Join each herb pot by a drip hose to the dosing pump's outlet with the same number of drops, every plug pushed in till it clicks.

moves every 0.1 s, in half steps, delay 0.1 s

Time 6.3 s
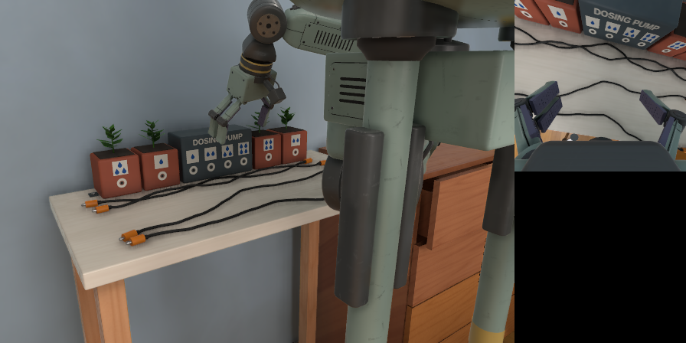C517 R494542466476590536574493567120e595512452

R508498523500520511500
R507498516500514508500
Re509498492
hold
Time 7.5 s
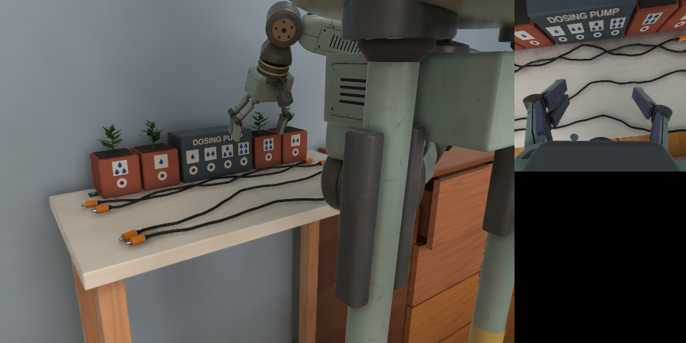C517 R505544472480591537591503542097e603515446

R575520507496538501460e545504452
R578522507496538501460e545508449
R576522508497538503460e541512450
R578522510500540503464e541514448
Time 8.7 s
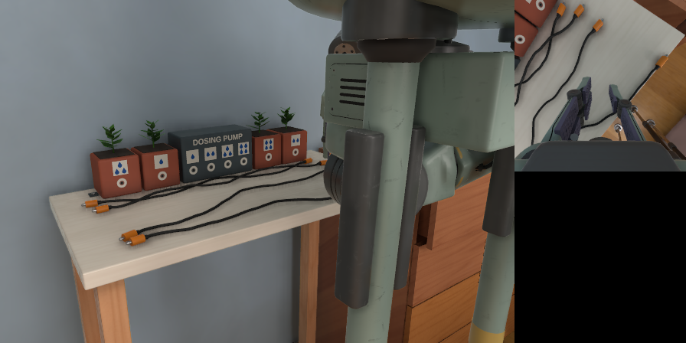C517 R552556477503592539592513463029e627524415

R576512508493536507500
R573514508490536507500
R569516506489536505500e507502472
R565518505486534505500e502478468
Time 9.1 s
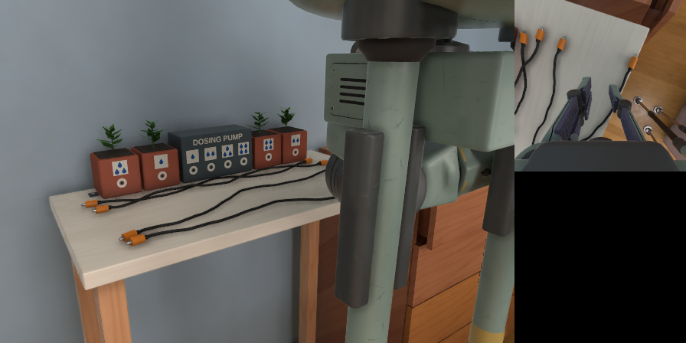C517 R567558479507595532578515439029e630527406

R562522505481534504500e498460472
R558524503479532504500e495466486
R545524501480526502500
R535522503483522502500
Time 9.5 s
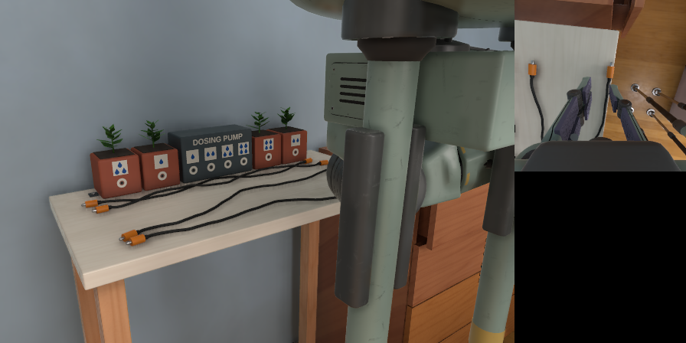C517 R580563480510598517562507421029e630522401

R521516502486516502500
R514510500490510501500
R508506500
R503502500499502499500
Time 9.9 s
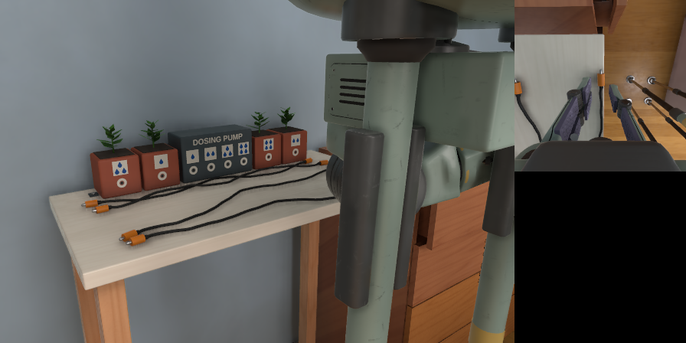C517 R584566480510599507553501415029e629522403

hold
hold
R499508499500498500500
R496520496500496500500
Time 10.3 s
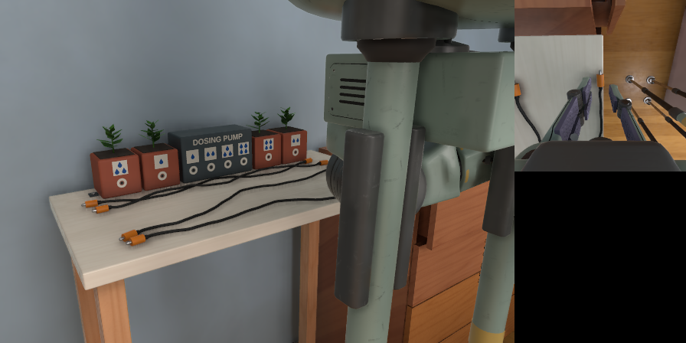C517 R584566480510599506553500415029e629522404

R496530496500496500500
R496532498500496500500
R500528500500496500500
R500520500
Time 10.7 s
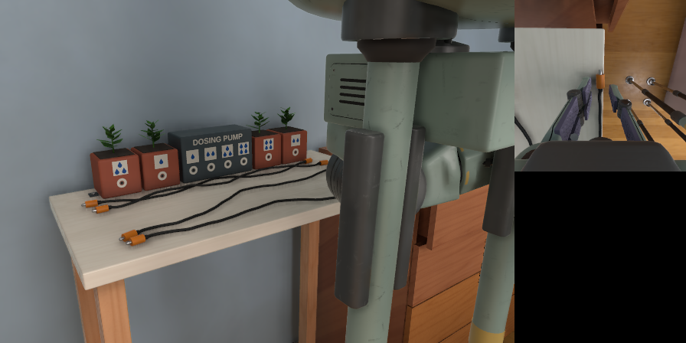C517 R583573479510599507555500417029e630526404

R500514500500498500500
R500508500
R500504500
hold
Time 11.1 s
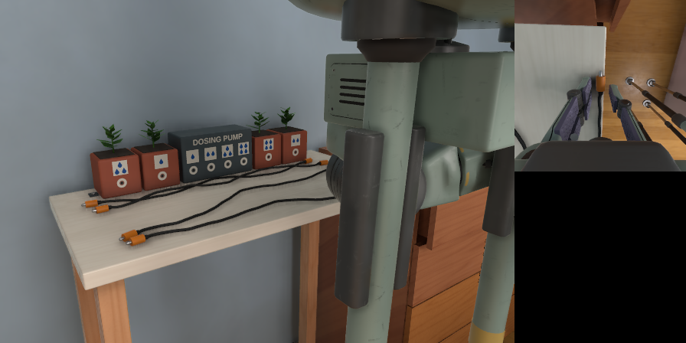C517 R583575479510599507556500417029e631527403

R500500500500500500471
Re499494499
hold
hold
hold
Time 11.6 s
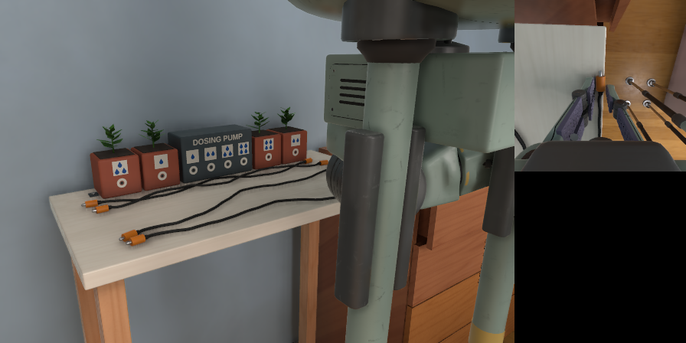C517 R583575479510599507556500417015e630526403

hold
hold
hold
hold
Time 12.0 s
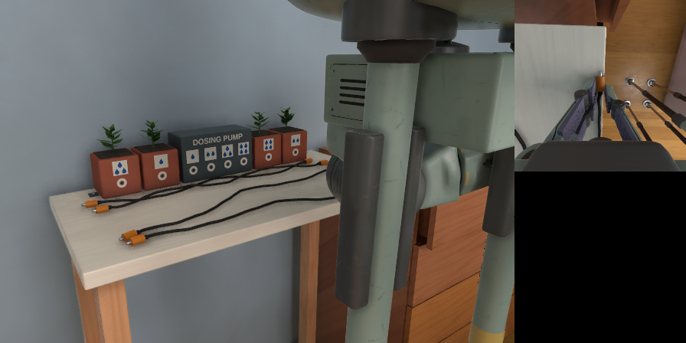C517 R583575479510599507556500417014e630526403

hold
R499494501504496499500
R497486503507490499500
R493476504511486498500
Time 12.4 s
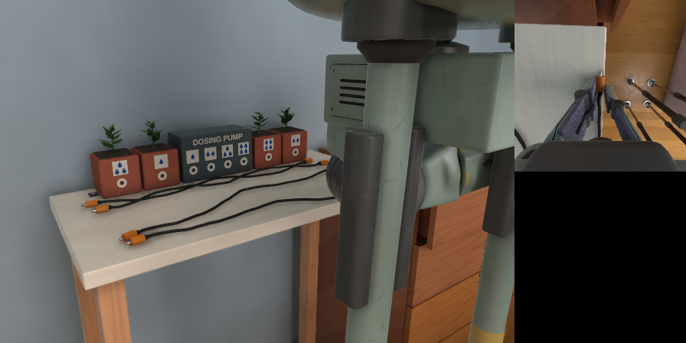C517 R583574480511599509558501418013e631526402

R487468507516480496500
R477466513519474494500
R464468520519468494500e498492504
R454476527519466494500
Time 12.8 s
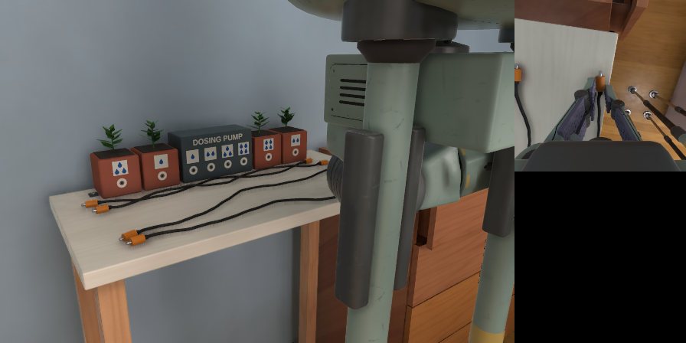C517 R581568481511597520568507427013e631526401

R447482531519466494500
R442488532516464493500
R440490532512462492500
R440494532509462492500e484494545
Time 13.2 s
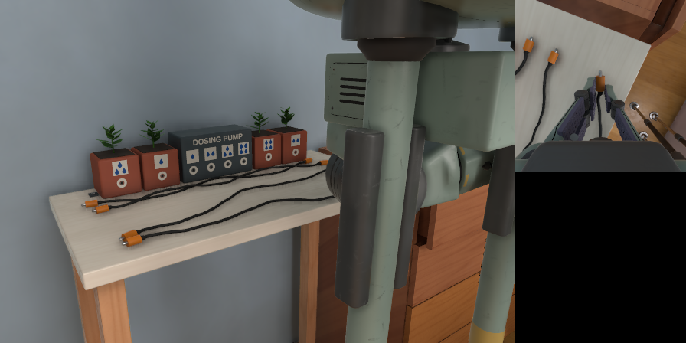C517 R569564488509593535586511450013e629525409

R438496533506462492500e482488548
R435498533503462492500
R432498533503462492500
R434500532502462490500
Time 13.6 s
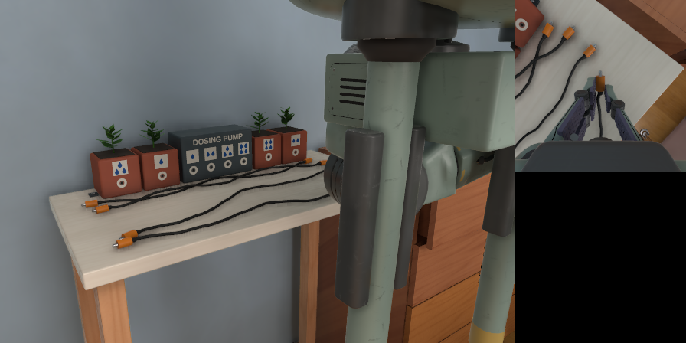C517 R555563494504591540597506475013e625524420

R434500529500462492500
R433502528497460491500
R435502528495462491500e464490555
R437504526492462491500
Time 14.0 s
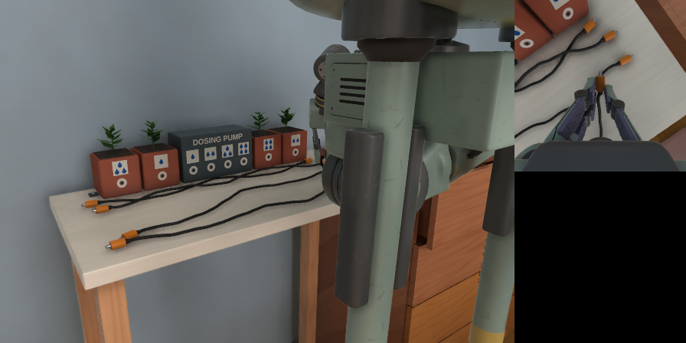C517 R543563500500591540600500499013e620523429

R437506523490464493500
R436508525486464494500
R441508525483464494500
R445508527480464494500
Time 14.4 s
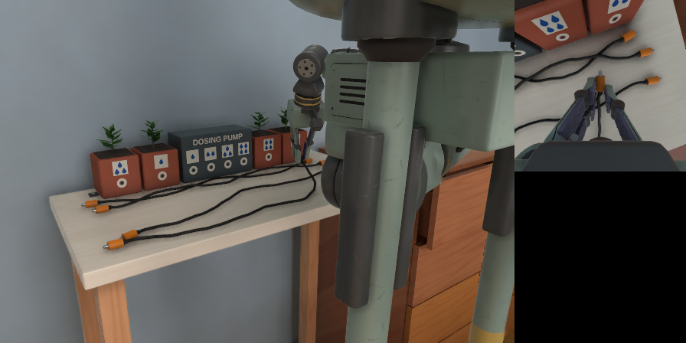C517 R529565506495595531596496529013e608523445

R452512528480468494500e447502552
R462514527482472495500
R472514526483476497500
R485510519487484498500
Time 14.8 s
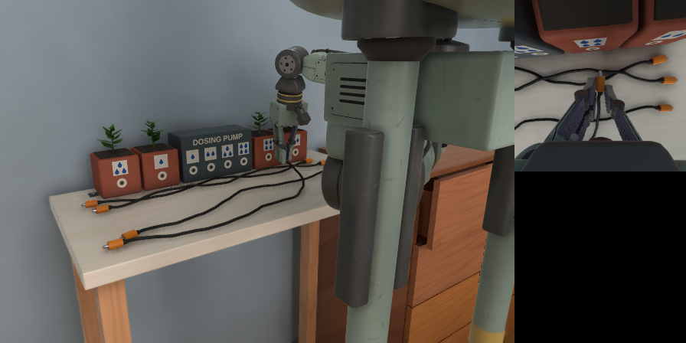C517 R520567511494598516587497550013e598524454

R493506512492492500500
R497502506497496500500
hold
hold
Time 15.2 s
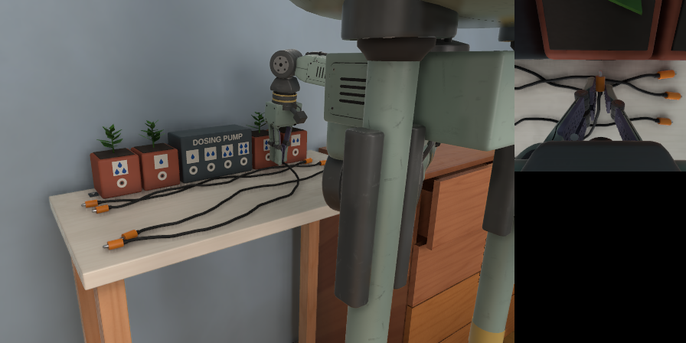C517 R518568513493599510584500555013e595525456

hold
R497500503
R494500505
R493500507
R494500508
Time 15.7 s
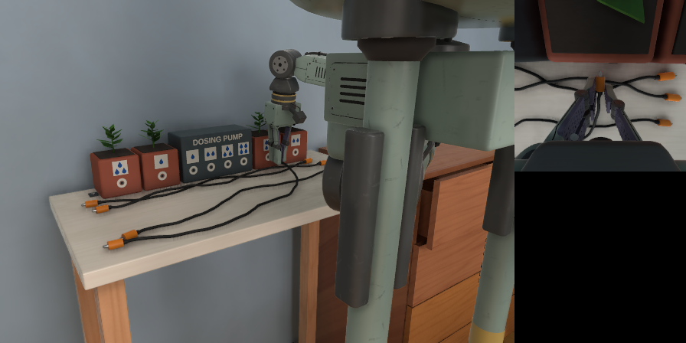C517 R517568514493599511584500555013e594525457

R495500510
R495500510501500501500
R493500510
R493500510
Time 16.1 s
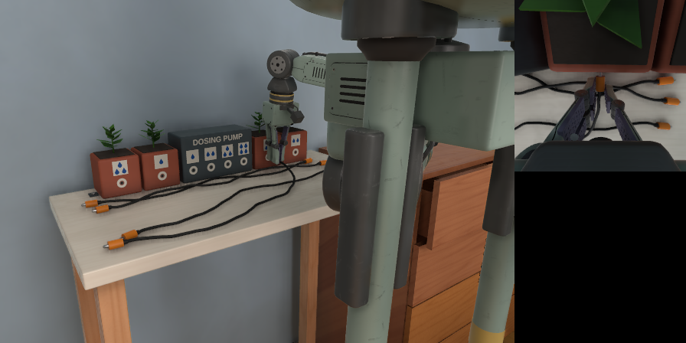C517 R516568516493599511584500555013e593525458

R493500510
R493500510501500501500
R491500511
R491500514
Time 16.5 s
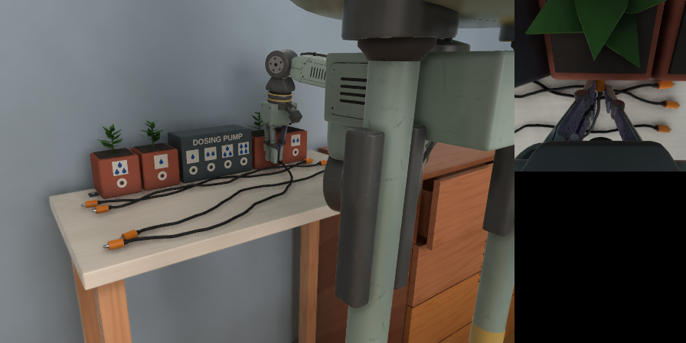C517 R515568517493599510584500555013e591526459

R488500517506500503500
R488500519e496496501
hold
hold
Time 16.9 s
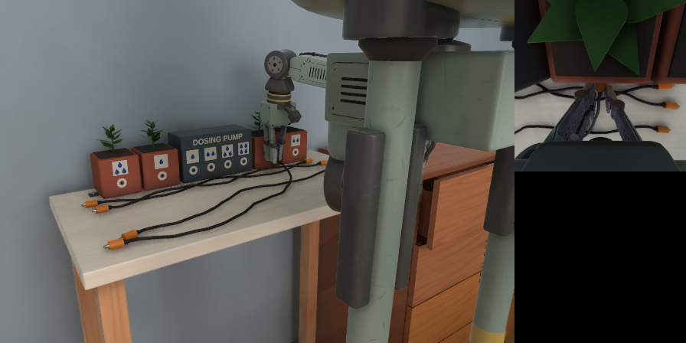C517 R515568518493599510583500555013e590525459

hold
R487502521
R484502524508500506500
hold
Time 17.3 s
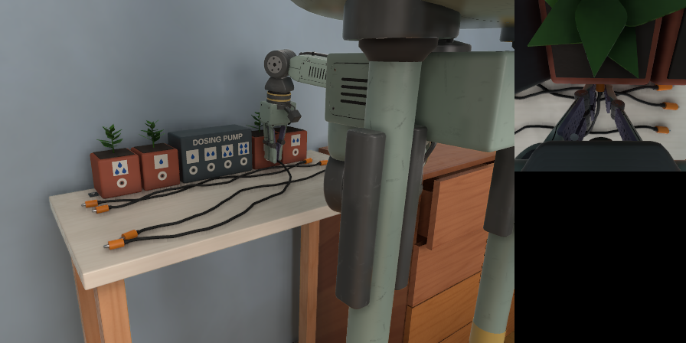C517 R514569519493599510583500555013e590525460

hold
R494500508506500503500
R500500500503500503500
R500500497501500501500
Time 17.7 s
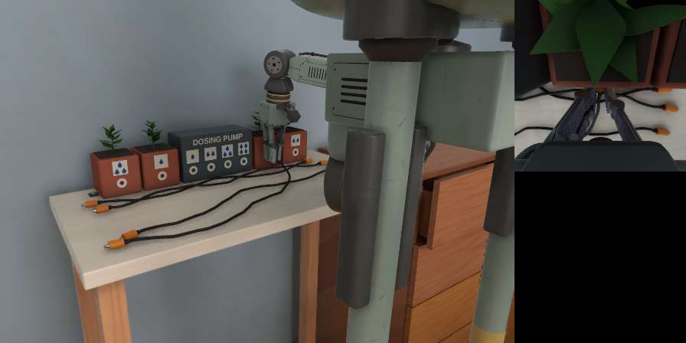C517 R514569519493599511583500555013e590525460

R500500497
hold
hold
R500500497500500500516
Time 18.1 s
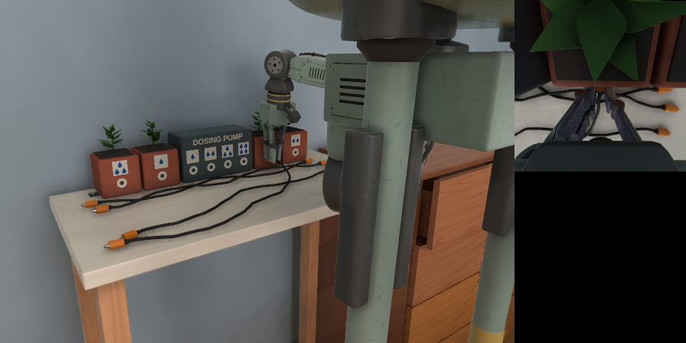C517 R514569519492599511583500555013e591525459

hold
hold
hold
hold
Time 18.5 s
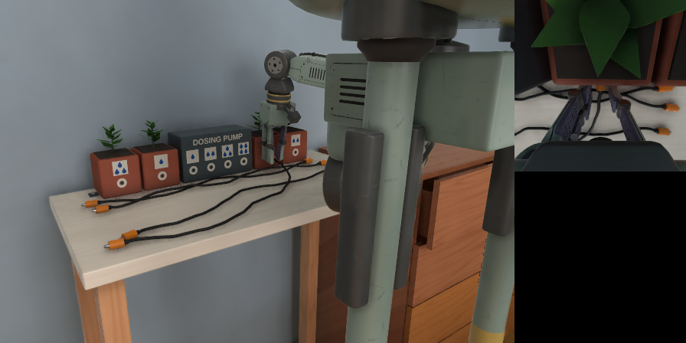C517 R514569518493599511583500555030e591525459

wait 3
R503488494504496499500
R503476486510490499500
R502462473516484499500
R497456459520480498500e526472473
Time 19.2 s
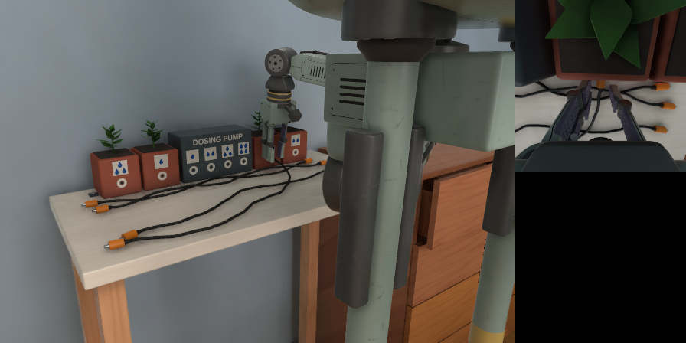C517 R515566517493599514582498558030e592524458

R484460439521474496500e529472470
R469470423521470496533e525480474
R455484414520466498500e515488483
R448492409517466498500e506492492
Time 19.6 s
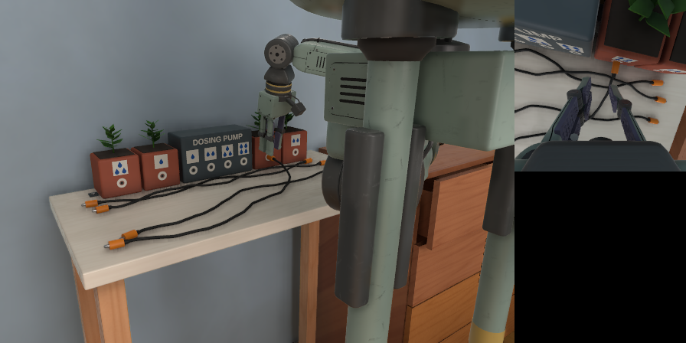C517 R512558505491596528570487570030e598520452

R439496403514464498500e494490500
R439500403511464498500e487492507
R437500400509462497500e478490512
R440500400506462497500e473492518
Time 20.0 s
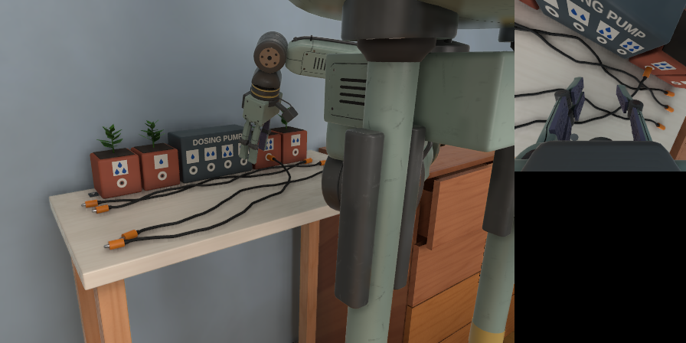C517 R501557486485592536551477583059e598517452

R441500399503462497500e465490522
R442500401500462497500e457488524
R442500398499460496500e451488527
R444502399497462497500e444488528
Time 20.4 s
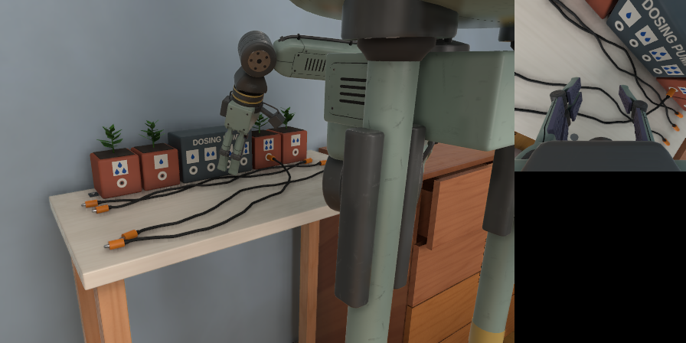C517 R487557463477591533524472593063e589514457

R444500396496460496500e435486530
R447500396493462493500e428484532
R448500398492462491500e408502540
R449502399489462491500e397516542
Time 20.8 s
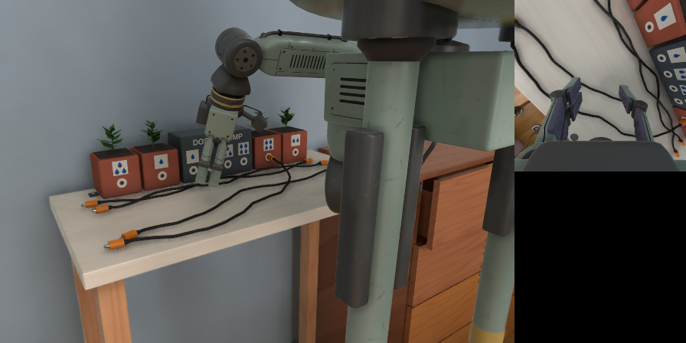C517 R477557444473593525499473596063e578511461

R452504405488464487500e391508533
R456508409488466484500e392494519
R459516415486468480500e394488509
R463524422486470480500
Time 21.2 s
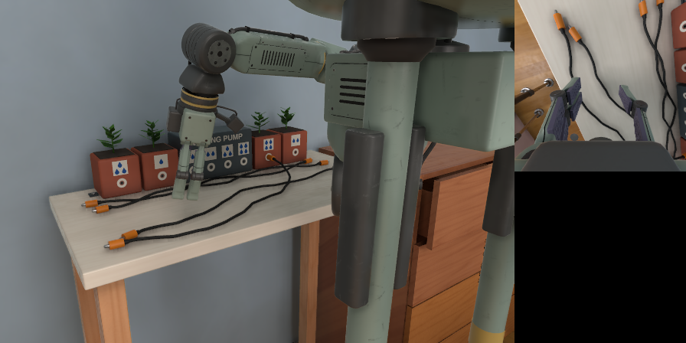C517 R467558422478597510470483594063e550511468

R471532437486474480500
R482536454491478481500
R487534471492482486500
R491530481495488489500
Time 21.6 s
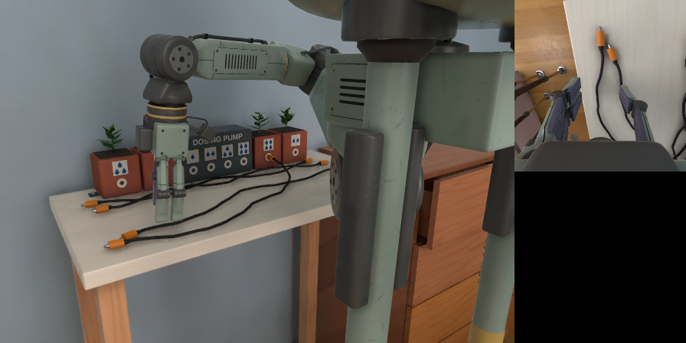C517 R462564411490600501454495588063e537512468

R496530490496494493500
R499532496
R500532500
R500528500e503506503
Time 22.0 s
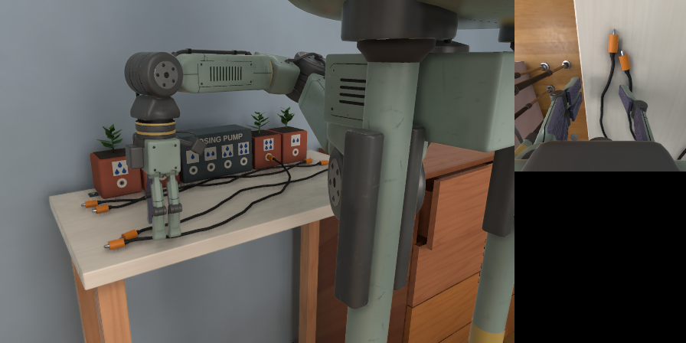C517 R461570408496600497448500586063e531515469

R500518500
R501512501
hold
R500502500
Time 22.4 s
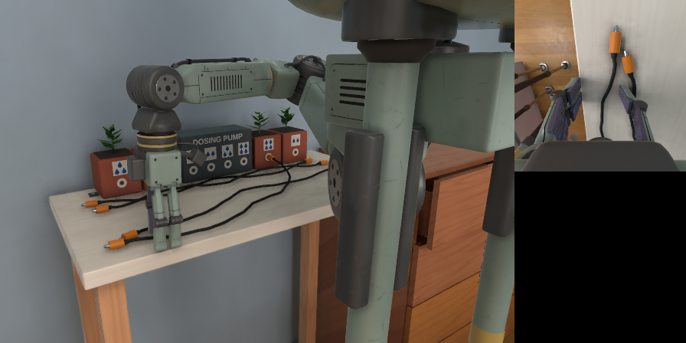C517 R461575408496600497448500586063e531516469

hold
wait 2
R493500510
R488500519
R485500525
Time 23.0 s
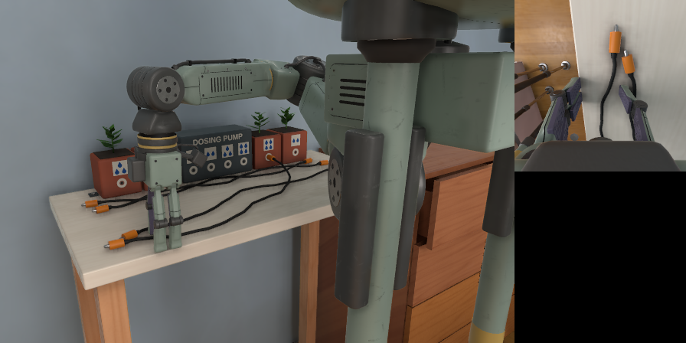C517 R460575409496600497448500586063e532517469

R485500525
R484500524
R485498522
R491488511500500503500
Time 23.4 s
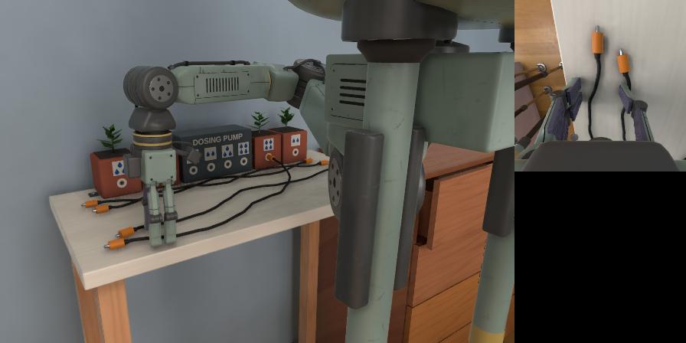C517 R457575414496600497448500586063e532519470

R499476499500502503467e506486497
R493468484498502504500e496480493
R481468474498502504500e480480491
R470474468497502506500e468486489
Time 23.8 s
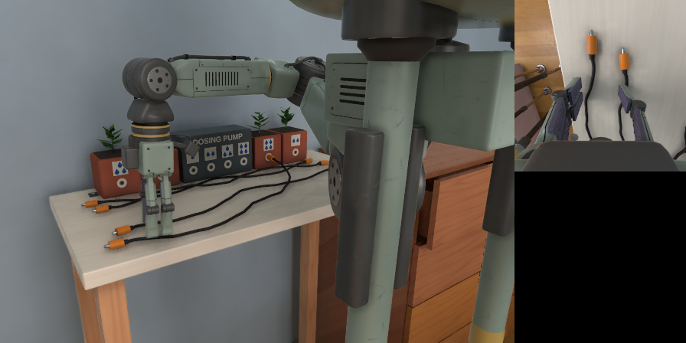C517 R456571414494600497449500586057e532516469

R463480469497504506500e462488489
R464488471e462492489
R468492475497502503500e465494489
R477494481e478496494
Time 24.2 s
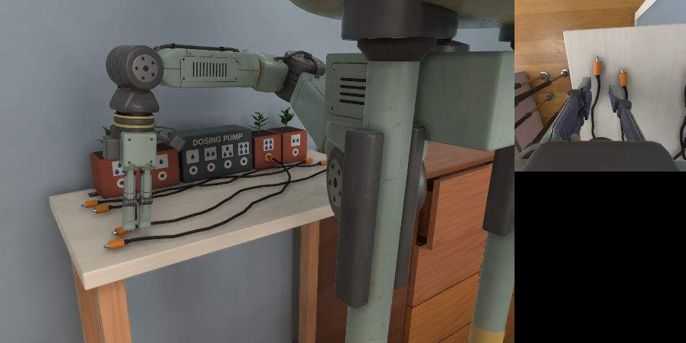C517 R448567407491599495451500587030e523514466

R485494490
R493498496500500503500
R497500497
hold
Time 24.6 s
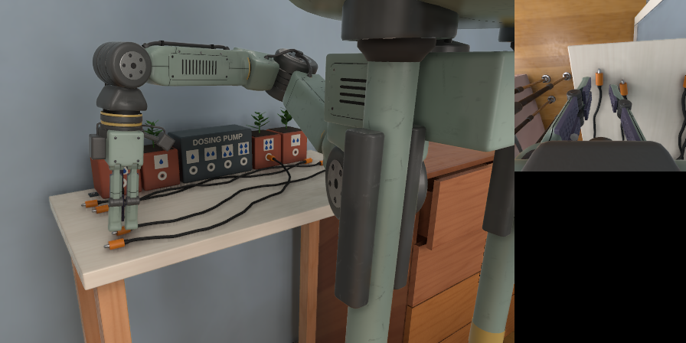C517 R445566405490599494451500587030e521513466

hold
R503510500
R504520502
R504530502499498499500
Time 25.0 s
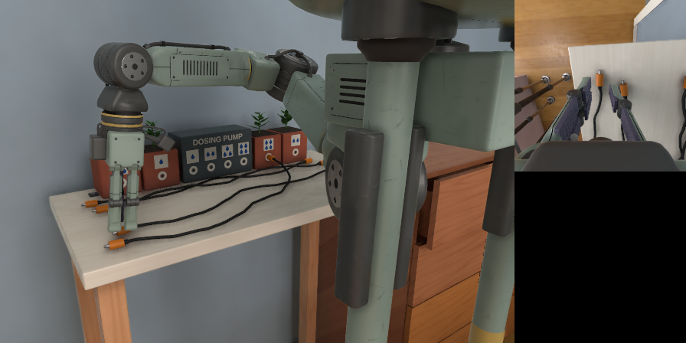C517 R445566405489599494451500587030e521513466

R503534500
R501530499500498500500
R500522500500498500500
R500514500500498500500
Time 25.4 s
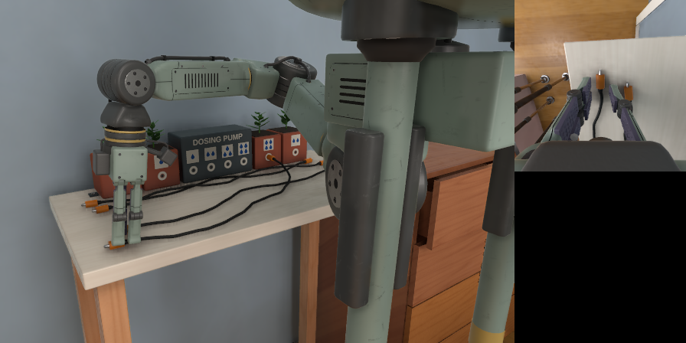C517 R446573405490599494450500587030e521517467

R500508500
R500504500
hold
R500500500500500500471
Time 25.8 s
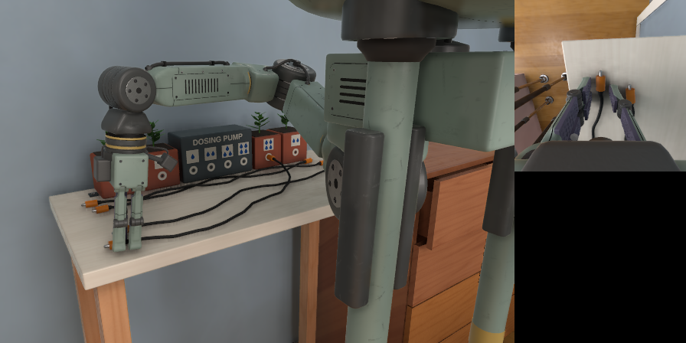C517 R446575405490599494449500586030e521518468

hold
hold
hold
hold
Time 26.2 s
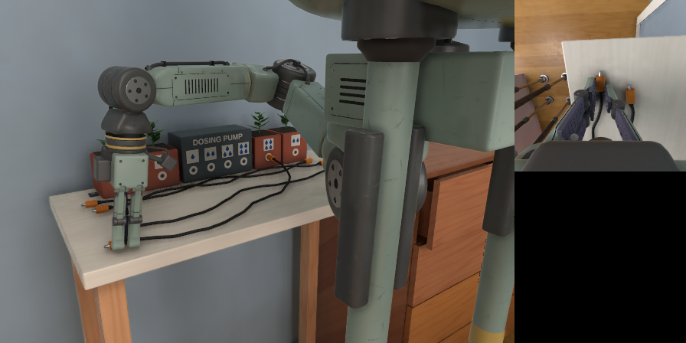C517 R446575405490599494449500586014e521518468

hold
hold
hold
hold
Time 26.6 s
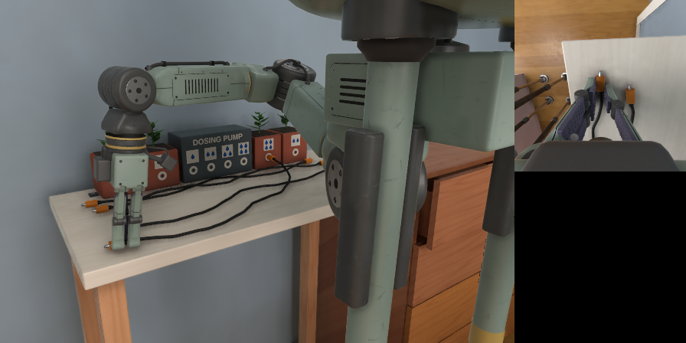C517 R446575405490599494449500586013e521518468

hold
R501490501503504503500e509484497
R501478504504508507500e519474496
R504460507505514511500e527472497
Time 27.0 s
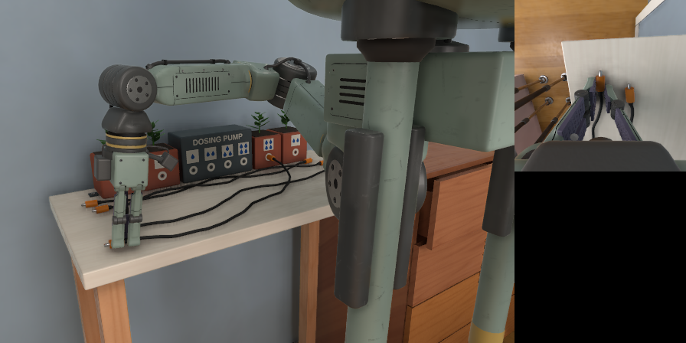C517 R446574405488599495451499587013e521517467

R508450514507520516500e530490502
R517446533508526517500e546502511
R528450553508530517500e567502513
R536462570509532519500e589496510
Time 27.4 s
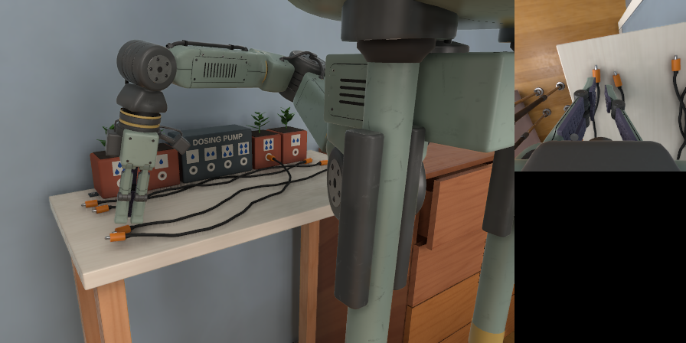C517 R449562411475597503468489594010e532514469

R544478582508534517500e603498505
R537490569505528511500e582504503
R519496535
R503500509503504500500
